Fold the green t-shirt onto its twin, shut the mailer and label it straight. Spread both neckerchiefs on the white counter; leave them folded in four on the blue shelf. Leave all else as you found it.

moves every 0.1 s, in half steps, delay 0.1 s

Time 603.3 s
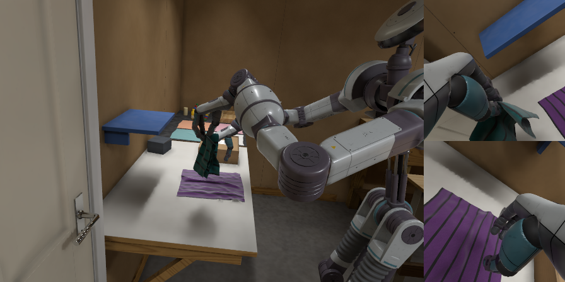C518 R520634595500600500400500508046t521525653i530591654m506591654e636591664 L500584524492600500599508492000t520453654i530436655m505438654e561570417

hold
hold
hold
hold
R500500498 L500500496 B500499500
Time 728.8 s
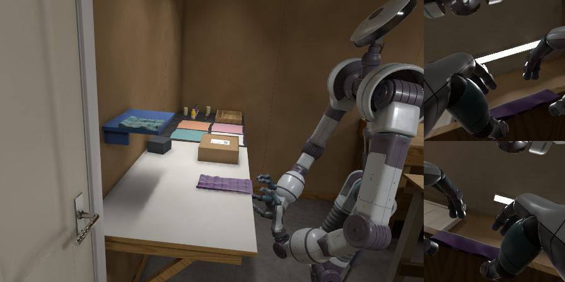C518 R570672593412464469539408497070t521513653i530603655m506603654e663639668 L567672565417464543461592502071t521488653i530397655m506396654e645645468

R476500500 L478500502
R478500502 L480500501
R482498501 L484500501e480496503
R486498501 L486498501e476494500
R488498501 L488496501e478494498
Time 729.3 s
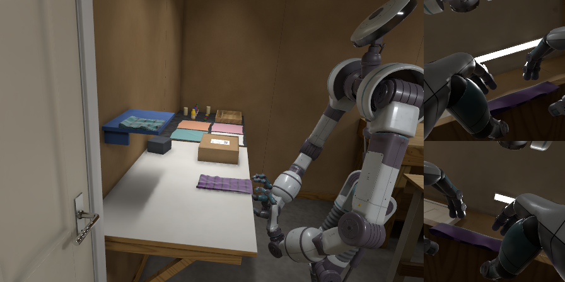C518 R564672593412464469539408497070t521513653i530603655m506603654e660639667 L562672566417464543461592502071t521488653i530397655m506396654e641644469

R492496501 L494496502
R496490500 L496490500
R498484500 L498484500
R500480500 L500480500
R502480500 L502480500
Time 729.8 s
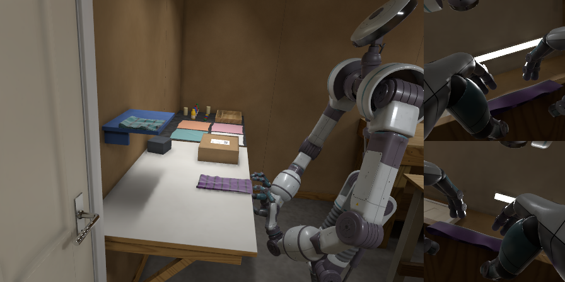C518 R563669593412464469539408497070t521513653i530603655m506603654e659639668 L561669566417464543461592502071t521488653i530397655m506396654e638643468

R504482500 L504480500
R506484500500498502500 L506484500
R508486499 L510488499
R512490499 L512492499
R516492499 L516492499
